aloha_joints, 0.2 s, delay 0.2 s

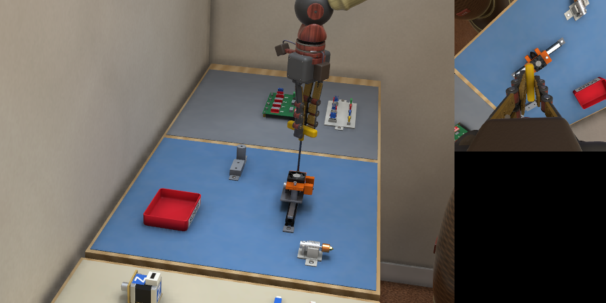R joints -23 0 30 90 1 61 -138, 516 213 186, 0 1 -100, 33 94 0, 14. Torso joints 134. Camera 54 1682 844, 36 -83 -43, -91 -42 4
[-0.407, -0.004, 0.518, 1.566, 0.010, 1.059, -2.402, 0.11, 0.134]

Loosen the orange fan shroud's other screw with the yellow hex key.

[-0.405, -0.005, 0.510, 1.562, 0.013, 1.071, -2.187, 0.00, 0.134]
